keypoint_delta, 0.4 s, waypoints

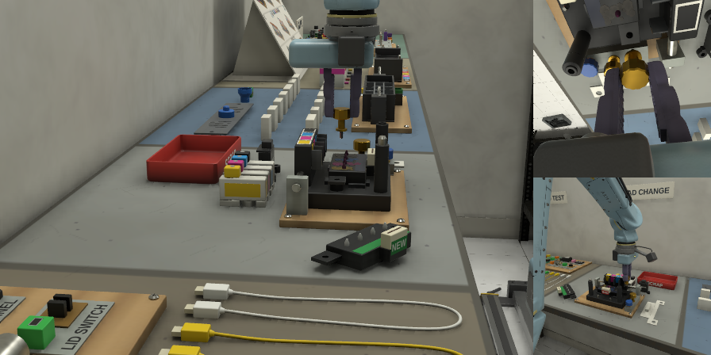R 106 186 994, 0 100 0, -100 0 10, 20. Base. Camera 1141, 0 27 96, 100 1 0

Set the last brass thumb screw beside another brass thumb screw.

R496521518481500479519500520 B500500500
